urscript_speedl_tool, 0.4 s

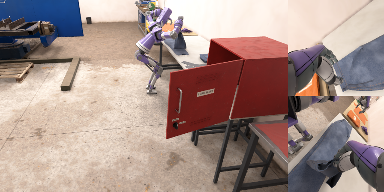R 518 689 3065, 19 97 -18, -10 20 97, 0, tips 18 51 120, 22 60 126, 5 54 124, -12 51 122. L 432 690 3726, -10 99 -1, -98 -11 -14, 52, tips 14 -13 124, 21 -80 126, 4 -80 125, -13 -80 122. Base. Camera 1742, 0 50 87, 100 0 0

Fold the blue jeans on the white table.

speedl(in_tool([0.000, 0.011, -0.002, 0.02, 0.00, 0.00]), a=5) # right
rq_move(255) # right
set_thumb([0.000, 0.000, 0.000]) # right
set_index([0.000, 0.000, 0.000]) # right
set_middle([0.000, 0.000, 0.000]) # right
set_ring([0.000, 0.000, 0.000]) # right
speedl(in_tool([0.000, 0.000, 0.000, 0.00, 0.00, 0.00]), a=5) # left
rq_move(116) # left
set_thumb([0.000, 0.000, 0.000]) # left
set_index([0.000, 0.000, 0.000]) # left
set_middle([0.000, 0.000, 0.000]) # left
set_ring([0.000, 0.000, 0.000]) # left
set_base([0.000, 0.000, 0.000])
